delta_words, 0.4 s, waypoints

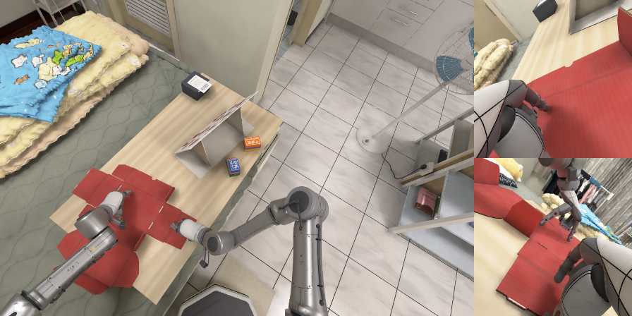R -120 1014 121, -24 96 12, -86 -27 44, 29, tips 14 19 123, 16 80 124, 6 47 80, -11 44 71. L -378 1015 225, -1 100 0, -6 -1 -100, 76, tips 9 11 132, 16 -115 133, 7 -47 80, -11 -44 71. Base. Camera 1140, 10 90 43, 99 -11 0

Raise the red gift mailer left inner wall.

R left 10 up 35 away 5 tipaway 0 close 12t501505500i500500500m500500500r500500501 L down 10 near 2 tipaway 1 close 15t501495501i501511504m500500500r500500500 B500500500
